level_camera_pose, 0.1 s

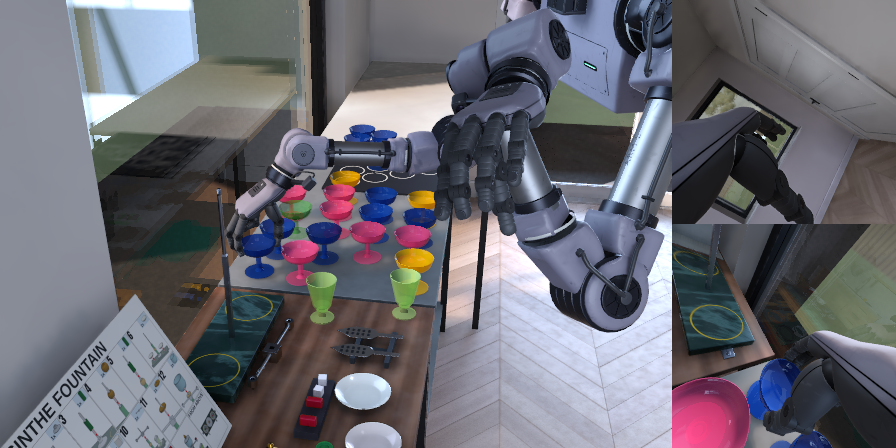R -170 694 1330, 0 100 0, -92 0 -39, 65, tips 15 9 124, 24 88 125, 5 89 125, -11 40 63, -27 38 56. L 133 286 603, -1 81 -58, 59 48 65, 96, tips 15 12 123, 26 -105 124, 5 -106 125, -16 -106 122, -40 -102 103. Base. Camera 762, -1 44 90, 100 1 0
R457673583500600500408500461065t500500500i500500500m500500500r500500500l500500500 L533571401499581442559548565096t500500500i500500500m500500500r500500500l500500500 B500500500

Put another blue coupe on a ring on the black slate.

R457667583500600500408500461050t501515499i499491500m500493499r500500497l500500498
